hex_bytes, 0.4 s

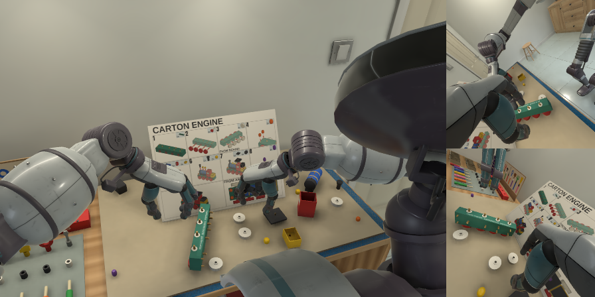R 107 731 783, -4 100 -2, -88 -2 48, 34, tips 21 21 153, 22 95 155, 8 54 93. L -124 645 658, 1 100 6, -98 3 -20, 46, tips 21 -25 153, 34 -91 154, 9 -92 155. Base. Camera 822, 1 56 83, 100 -2 0

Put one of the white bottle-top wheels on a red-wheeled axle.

9547F99BA842799883B6D8008008008008008008008008006A0AF54FC80D7B44B79B0800800800800800800800800800800800800
